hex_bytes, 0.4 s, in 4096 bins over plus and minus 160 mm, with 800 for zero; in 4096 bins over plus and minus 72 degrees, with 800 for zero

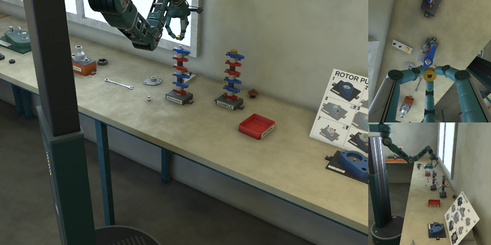R -8 712 1854, 1 100 2, -61 3 -79, 25, tips 0 -21 152, 18 10 152, -18 10 152. Base. Camera 1037, 1 53 85, 100 -2 0

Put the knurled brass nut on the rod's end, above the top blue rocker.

7F07B680B7D780B7F9EE1800800800800800800800800800800800800
